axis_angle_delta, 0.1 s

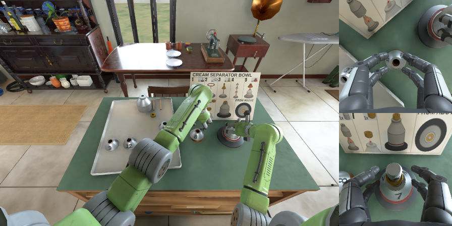R 595 -362 86, 71 3 -71, 4 -100 0, 70, tips 19 -43 147, 18 43 147, -18 44 147, -18 -44 147. L 599 -168 108, 21 -18 -96, -65 -76 0, 30, tips 18 23 146, 18 -23 147, -18 -23 146, -18 23 146. Base. Camera 115 -2 693, 70 0 -72, 0 -100 0

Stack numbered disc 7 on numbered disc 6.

right position: 0.0 0.0 0.0; gripper: 8.8; thumb: 0.0 -1.1 0.0; index: 0.0 1.2 0.0; middle: 0.0 -1.7 -0.2; ring: 0.0 1.7 -0.1
left position: -0.1 0.7 1.2; gripper: 3.0; thumb: 0.0 0.0 0.0; index: 0.0 0.0 0.0; middle: 0.0 0.0 0.0; ring: 0.0 0.0 0.0
base: 0.0 0.0 0.0
